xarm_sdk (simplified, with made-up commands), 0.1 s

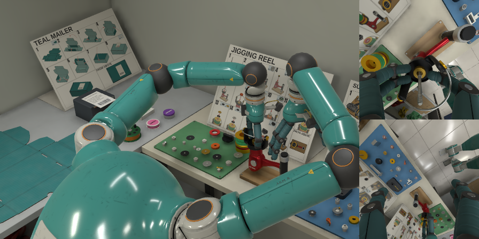R 482 -156 255, 1 0 -100, -90 43 0, 126, tips 0 -75 146, 12 74 147, -12 74 147. L 563 83 121, 0 0 -100, -60 -80 0, 29, tips 0 23 130, 12 -22 130, -12 -22 131. Base. Camera -536 -1011 1153, 51 69 -52, 77 -63 -8
right.set_servo_cartesian([482.0, -156.2, 254.8, -179.8, 0.4, -115.5])
right.set_gripper_position(850)
right.move_thumb(0.0, -74.9, 145.6)
right.move_index(11.5, 73.6, 146.7)
right.move_middle(-11.5, 73.6, 146.7)
left.set_servo_cartesian([562.8, 83.4, 121.5, 179.8, -0.2, -37.0])
left.set_gripper_position(193)
left.move_thumb(0.0, 23.4, 129.6)
left.move_index(11.5, -22.4, 130.3)
left.move_middle(-11.5, -22.3, 130.5)
base.move(0.0, 0.0, 0.0)

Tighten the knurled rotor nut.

right.set_servo_cartesian([482.2, -156.5, 254.1, -179.8, 0.3, -115.5])
left.set_servo_cartesian([562.9, 83.1, 121.7, 179.7, -0.1, -11.3])
left.set_gripper_position(195)
left.move_thumb(0.0, 23.4, 129.7)
left.move_index(11.5, -23.2, 130.5)
left.move_middle(-11.5, -21.9, 131.1)
base.move(-0.2, 0.1, 0.0)
